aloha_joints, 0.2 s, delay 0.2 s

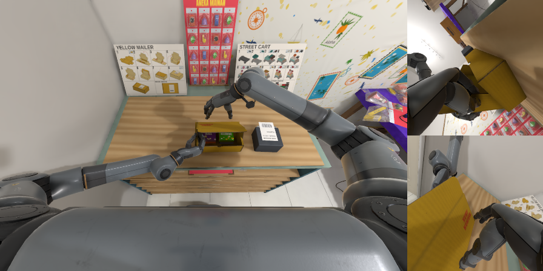R joints 44 50 -47 106 85 -66 -33, 539 -70 170, 0 -1 -100, 10 100 -1, 94, tips 17 -8 123, 29 102 125, 6 102 125, -18 102 121. L joints 21 57 -71 105 -110 -29 62, 461 32 114, 98 -17 -1, 17 98 8, 0, tips 16 -40 122, 24 -53 125, 6 -53 124, -13 -51 119. Torso joints 766. Base. Head 0 58. Camera 119 1 666, 53 0 -85, 0 -100 0
[0.364, 0.989, -1.248, 1.826, -1.913, -0.514, 1.078, 0.00, 0.016, -0.040, 0.122, 0.024, -0.053, 0.125, 0.006, -0.053, 0.124, -0.013, -0.051, 0.119, 0.776, 0.871, -0.815, 1.846, 1.488, -1.148, -0.573, 0.97, 0.017, -0.008, 0.123, 0.029, 0.102, 0.125, 0.006, 0.102, 0.125, -0.018, 0.102, 0.121, 0.766, 0.000, 0.000, 0.000, 0.001, 1.013]

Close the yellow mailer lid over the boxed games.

[0.369, 0.987, -1.251, 1.820, -1.913, -0.505, 1.085, 0.00, 0.020, -0.066, 0.110, 0.022, -0.029, 0.111, 0.006, -0.047, 0.122, -0.012, -0.044, 0.116, 0.744, 0.842, -0.844, 1.802, 1.459, -1.113, -0.615, 0.97, 0.017, -0.008, 0.123, 0.029, 0.102, 0.125, 0.006, 0.102, 0.125, -0.018, 0.102, 0.121, 0.766, 0.000, 0.000, 0.000, 0.002, 1.012]
